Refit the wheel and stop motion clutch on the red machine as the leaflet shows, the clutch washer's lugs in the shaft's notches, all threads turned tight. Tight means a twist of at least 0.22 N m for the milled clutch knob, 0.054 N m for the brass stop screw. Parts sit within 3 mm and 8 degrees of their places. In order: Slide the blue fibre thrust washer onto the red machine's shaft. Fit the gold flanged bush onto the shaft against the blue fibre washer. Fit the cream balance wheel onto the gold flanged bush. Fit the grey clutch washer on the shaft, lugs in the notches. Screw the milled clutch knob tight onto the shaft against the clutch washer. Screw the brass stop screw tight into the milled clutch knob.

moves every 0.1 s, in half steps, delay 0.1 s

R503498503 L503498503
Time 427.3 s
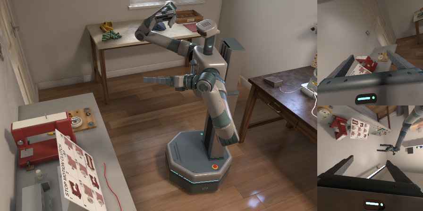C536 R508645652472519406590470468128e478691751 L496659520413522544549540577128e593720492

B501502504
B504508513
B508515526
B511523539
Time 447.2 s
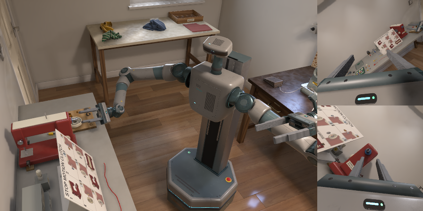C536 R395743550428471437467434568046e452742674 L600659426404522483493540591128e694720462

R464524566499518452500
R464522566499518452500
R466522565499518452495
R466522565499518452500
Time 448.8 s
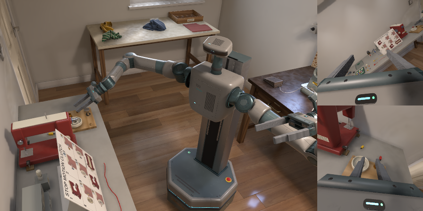C536 R375758591423556469453484587041e457721691 L600659426404522483493540591128e694720462

R478524562499518452500
R472532551499516456500
R466542538499514465500
R464546520499510477500e481506468
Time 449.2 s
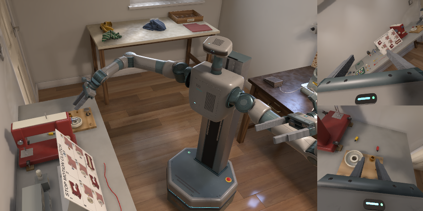C536 R371763600437574475459496591041e456719691 L600659426404522483493540591128e694720462

R468542506
R481528500
R490514501
R496504501500500500500
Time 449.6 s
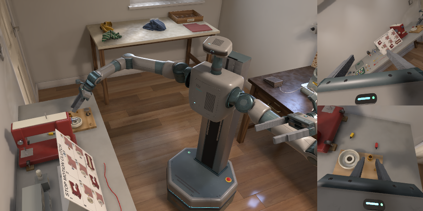C536 R366769602442578477462500593041e454720687 L600659426404522483493540591128e694720462

hold
hold
hold
R492512496
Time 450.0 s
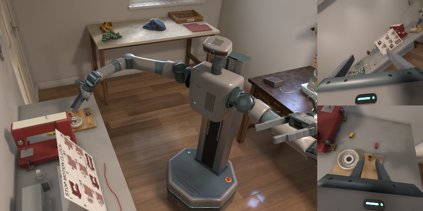C536 R365770602442578477462500593041e454721686 L600659426404522483493540591128e694720462

R483528493
R475540489
R471544488
R472540490
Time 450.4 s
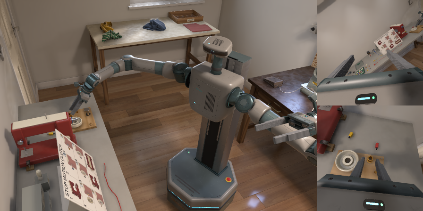C536 R363774600443579477462500593041e453722684 L600659426404522483493540591128e694720462

R476534491500500500500
R484522495
hold
hold
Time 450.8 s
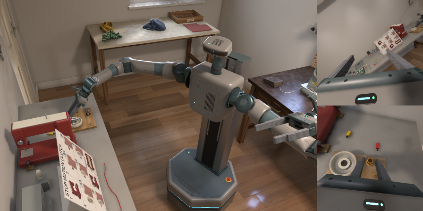C536 R359780599443579477462500593041e451725681 L600659426404522483493540591128e694720462

hold
hold
R500498500500500500460
R500498500500500500460
R501498502500500500472
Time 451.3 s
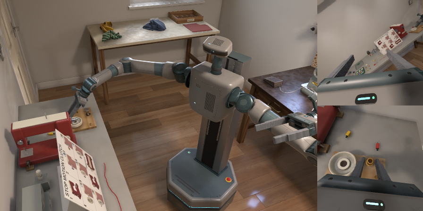C536 R359780599443579477462499593027e451725680 L600659426404522483493540591128e694720462

R503498501
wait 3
R501478502
R503454501
R504428499501498502500
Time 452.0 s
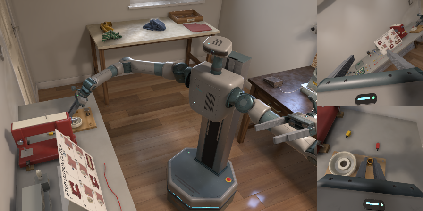C536 R359780599443579477462499593021e451725680 L600659426404522483493540591128e694720462

R508416493502496506500
R516420484507488515500
R524432476511482522500
R531448467514476529500
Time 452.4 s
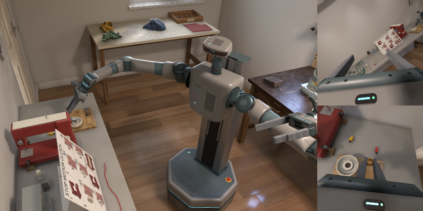C536 R359768598441577477460497592021e451722681 L600659426404522483493540591128e694720462

R537460463515472535500
R540468460516470537500
R541472457518470536500
R540472456518470536500
